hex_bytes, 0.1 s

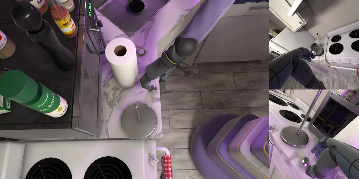R 35 738 261, -3 99 -12, -96 -6 -28, 38, tips 17 13 105, 26 67 106, 7 67 106. L 304 289 -260, 0 100 0, 69 0 72, 83, tips 17 11 104, 26 -92 107, 7 -92 107. Camera 800, -5 95 30, 100 5 0

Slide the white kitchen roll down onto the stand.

7F37EA7B57858A987588D800800800800800800800800800800800800800800800000800800800800800800800800800
